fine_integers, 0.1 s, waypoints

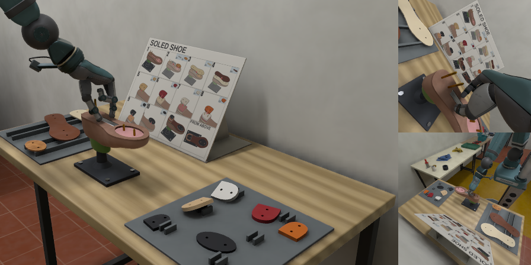R 241 454 937, 32 0 -95, -3 100 -1, 11, tips 16 29 124, 15 64 125, 7 45 63. Base. Camera 1149 -85 1306, -68 63 -37, 68 73 0
24103,45447,93702,-471,28175,-73,1061,1562,2922,12410,1541,6424,12513,663,4541,6276,0,0,0

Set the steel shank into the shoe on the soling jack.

24105,45478,94834,-411,28139,-147,1118,1592,2877,12358,1467,6414,12541,663,4441,6526,-6,0,2
